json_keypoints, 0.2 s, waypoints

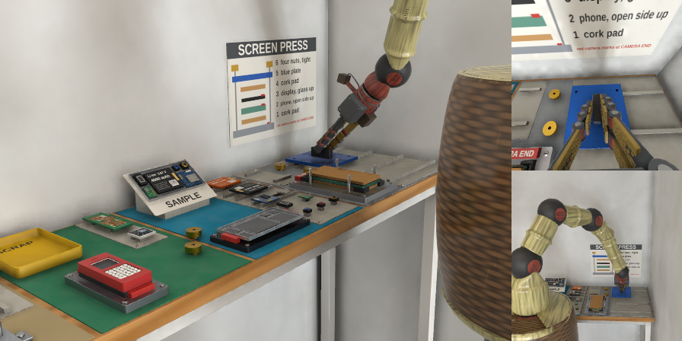R 670 -412 49, 69 -4 -72, -6 -100 0, 15. Base. Camera -94 852 366, 60 -76 -25, -79 -61 -2
{"arm": {"points": [587.0, -407.3, 135.9, 670.8, -394.2, 49.2, 668.8, -429.4, 49.1]}, "base": [0.0, 0.0, 0.000]}

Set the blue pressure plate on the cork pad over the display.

{"arm": {"points": [587.1, -407.1, 145.9, 670.4, -401.7, 59.2, 669.2, -421.9, 59.1]}}
